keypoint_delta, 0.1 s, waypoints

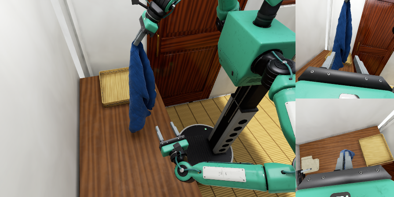R -48 413 706, -54 84 -5, -16 -5 99, 4. L 82 673 427, -32 0 95, 95 0 32, 60. Base. Camera 1944, 1 75 67, 100 -1 0

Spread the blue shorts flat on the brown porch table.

R490497477495500549510500540 L515505520489500500491500494
